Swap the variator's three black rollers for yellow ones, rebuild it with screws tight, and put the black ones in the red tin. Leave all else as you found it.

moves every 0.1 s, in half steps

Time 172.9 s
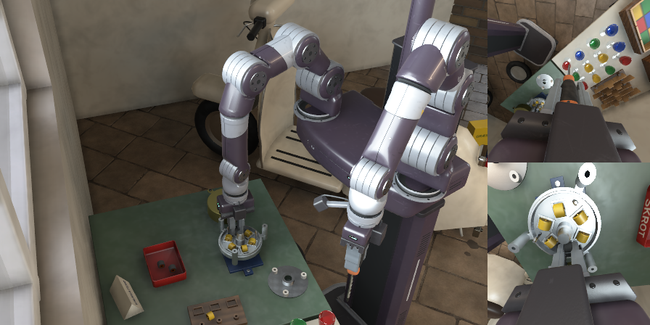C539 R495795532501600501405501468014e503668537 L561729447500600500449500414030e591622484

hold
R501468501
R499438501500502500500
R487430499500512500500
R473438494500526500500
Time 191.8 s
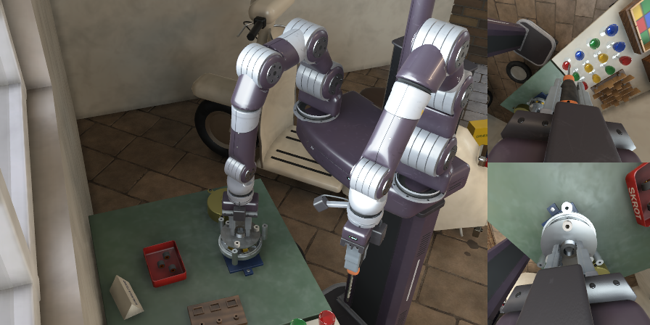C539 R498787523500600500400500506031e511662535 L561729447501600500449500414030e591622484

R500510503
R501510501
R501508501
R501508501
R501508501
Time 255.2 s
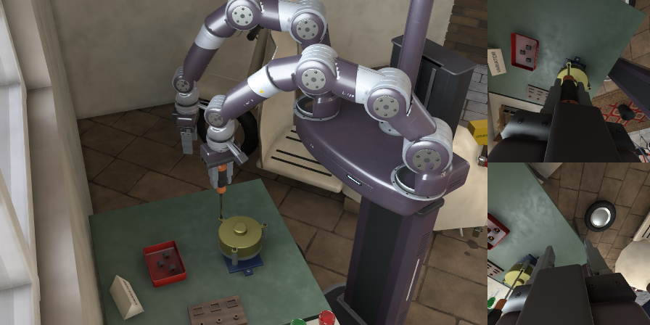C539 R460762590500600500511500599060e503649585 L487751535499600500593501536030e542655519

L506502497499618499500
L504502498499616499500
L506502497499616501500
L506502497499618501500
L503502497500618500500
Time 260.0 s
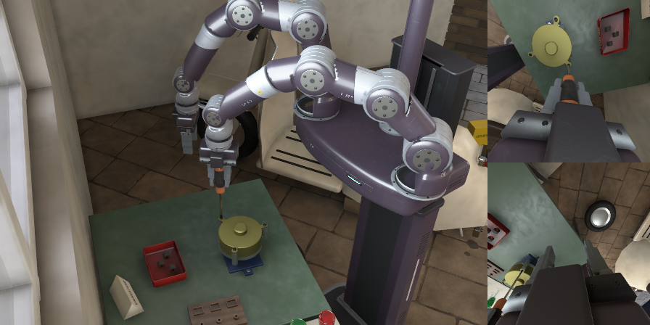C539 R460762590500600500511500599060e503649585 L486752534500600500402500519030e541655519

L504502501500586500500
L504502501500606500500
L504502501500616500500
L506502500500618500500
L506502500500616500500
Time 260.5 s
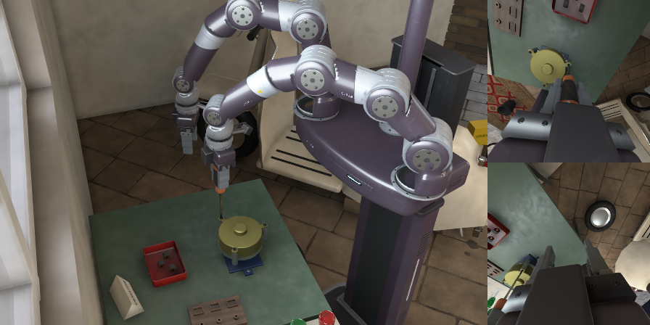C539 R460762590500600500511500599060e502649585 L486752535499600499465500594030e541655519

L506502500500616500500
L506502500500618500500
L507502498500618500500
L506502497500616500500
L506502497499616499500
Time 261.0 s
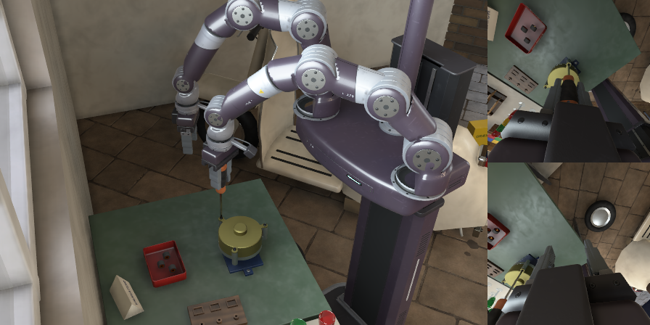C539 R460762590500600500511500599060e502649585 L487752535499600501569500573030e542655519

L504502498497618500500
L506502497499618501500
L506502497499616501500
L504502496497616500500
L503502497497618500500
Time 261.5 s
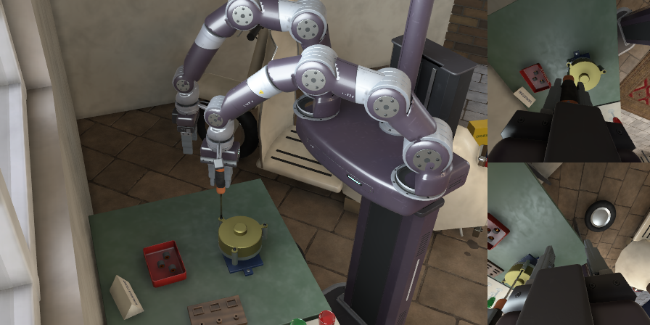C539 R460762590500600500511500599060e503649585 L487752534500600501596501471030e542655519

L503504497499618501500
L503504497499616501500
L503504497499616501500
L503504497499618501500
L503504497499610501500
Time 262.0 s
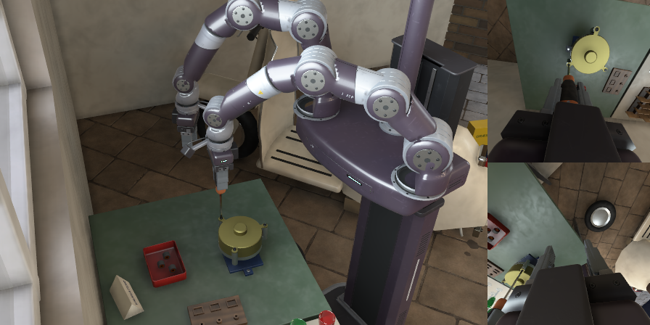C539 R460762590500600500511500599060e502649585 L487752534500600501517501401030e541655519

L501504499500568500500
hold
L503504497500504500500
hold
L504502498
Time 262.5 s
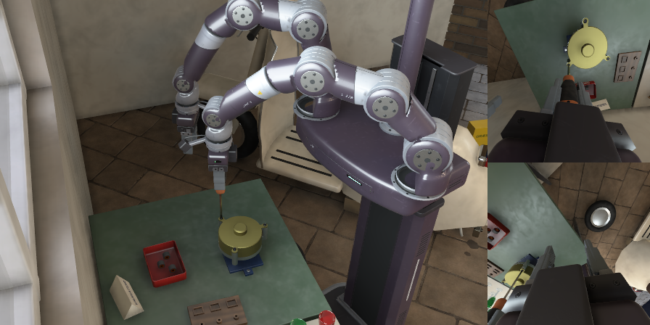C539 R460762590500600500511500599060e502649585 L486752534501600501497501400030e541656519

L504496498
L504488498500496500500
L504488498500472500500
L504492498500442500500
L503496500500414500500
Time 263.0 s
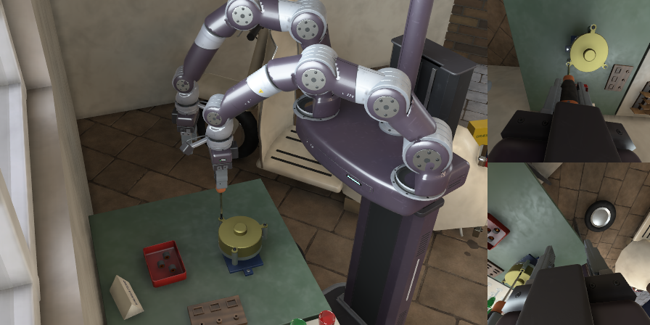C539 R460762590500600500511500599060e503649585 L487750534500600501528501404030e542654518

L503498500499394499500
L503498500499386499500
L503498500500384500500
L504498501500386500500
L504498501500386500500
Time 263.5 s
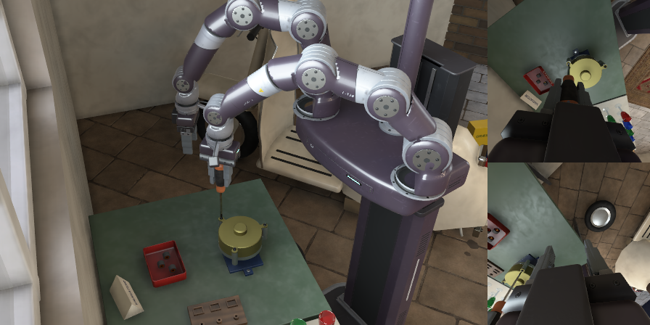C539 R460762590500600500511500599060e503649585 L487750534500600500598500480030e542654519

L504498501501384499500
L504498501501384499500
L503498500500384500500
L503496500500384500500
L503496500501384499500
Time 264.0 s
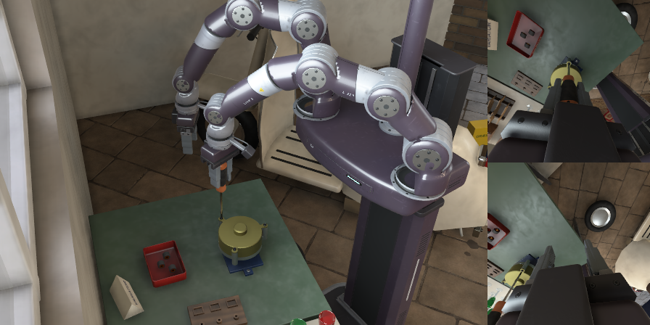C539 R460762590500600500511500599060e503649585 L487750534500600500561500579030e542654519

L503498500501384499500
L501498501500384500500
L501498501500384500500
L501498499500384500500
L501498499501384499500
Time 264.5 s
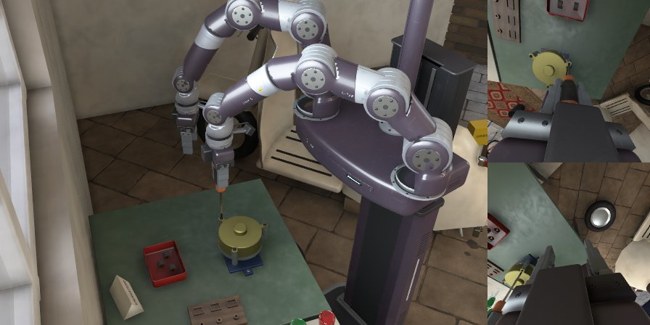C539 R460762590500600500511500599060e503649585 L486750535500600499456501590030e542655519

L501498499501384499500
L501498499500384500500
L504498498500384500500
L504498498500394500500
L504496498500434500500
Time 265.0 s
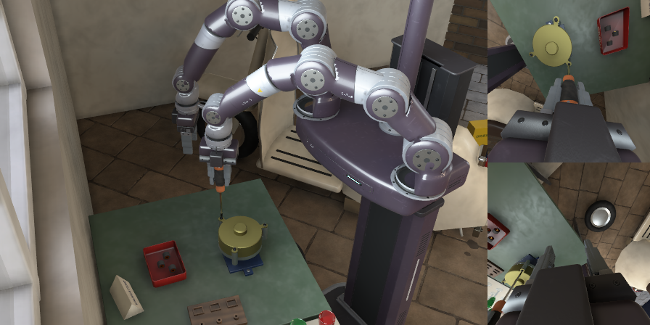C539 R460762590500600500511500599060e503649585 L486750534501600500400501508030e541655519

L503496500
L503498500500496500500
hold
hold
L501500499
L501502499
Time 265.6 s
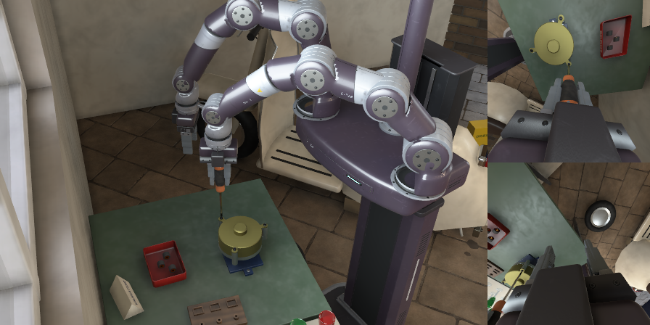C539 R460762590500600500511500599060e503649585 L486751534501600500400501503030e541655519

L503506500
L503508500500504500500
L503504500500528500500
L503502500500558503500
L504502501500586503500
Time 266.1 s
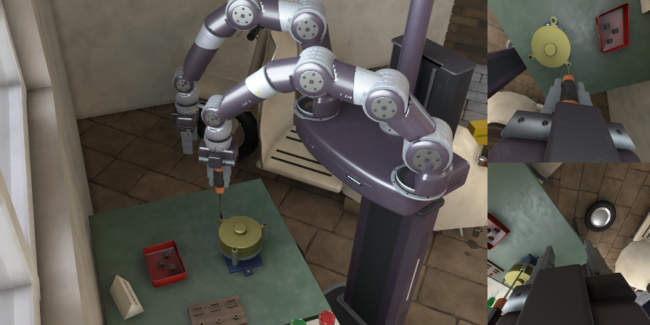C539 R460762590500600500511500599060e503649585 L486752534500600499403501525030e541656519

L503502503500608500500
L503502503500616500500
L504502501501616501500
L507502501501618501500
L507502501501618501500
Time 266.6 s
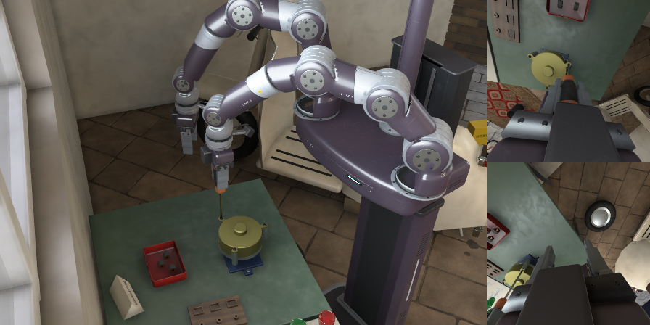C539 R460762590500600500511500599060e502649585 L486752535499600499476501597030e541655519

L506502500500618500500
L506502500500616500500
L506502500500616500500
L506502500500618500500
L506502500500616500500
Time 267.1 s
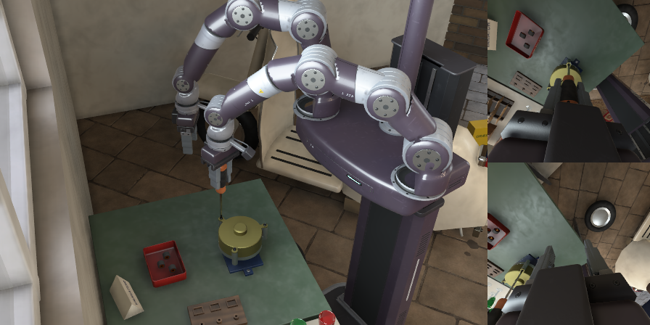C539 R460762590500600500511500599060e502649585 L487752535499600500577501564030e542655519

L506502497500616500500
L506502497500618500500
L506502497500618500500
L504502498500616500500
L503502497499616501500
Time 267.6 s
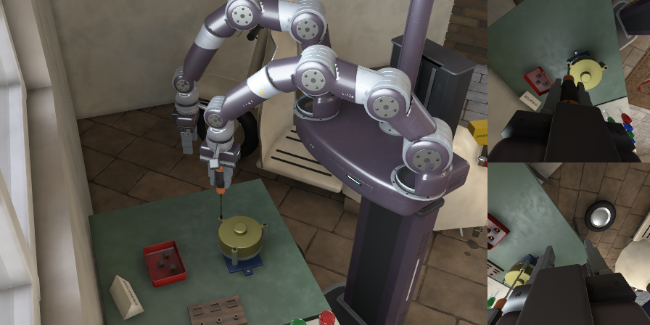C539 R460762590500600500511500599060e503649585 L487752534500600501592501460030e542655519

L503502497499616501500
L503502497499618501500
L503502497499618501500
L503502497499608501500
L503502497500568500500
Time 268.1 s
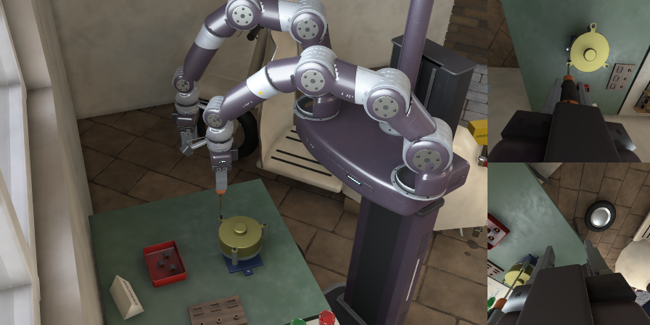C539 R460762590500600500511500599060e503649585 L487752534500600501507501400030e541655519

L503502497500524500500
hold
hold
L503494500
L503488500499496499500
L504488498500472500500
